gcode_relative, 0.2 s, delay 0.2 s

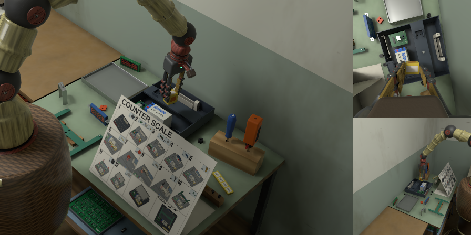R 577 -315 172, 7 11 -99, 84 -53 0, 41. Base. Camera -845 -790 1367, 72 22 -66, 36 -93 8

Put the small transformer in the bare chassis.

G91 G1 X-13.8 Y-12.8 Z-30.2 A-0.2 B-0.2 C3.2 S31.4
